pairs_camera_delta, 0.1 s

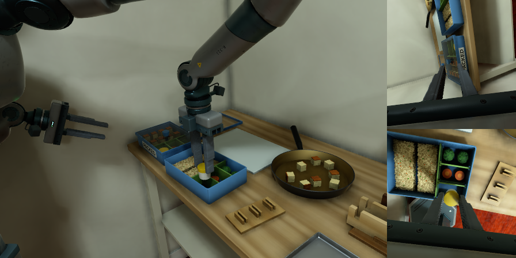R 29 101 776, 9 91 41, 61 28 -75, 38. L -304 6 924, 85 19 49, -30 94 18, 30. Base. Camera 512, -9 -91 -41

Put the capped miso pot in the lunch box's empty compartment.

R: position x=+1 y=+9 z=+5 rotation rx=+0.0 ry=+0.0 rz=-0.1 grip=-7 | L: position x=+0 y=+0 z=+0 | base forward=+0 left=+0 turn_left=+0.0
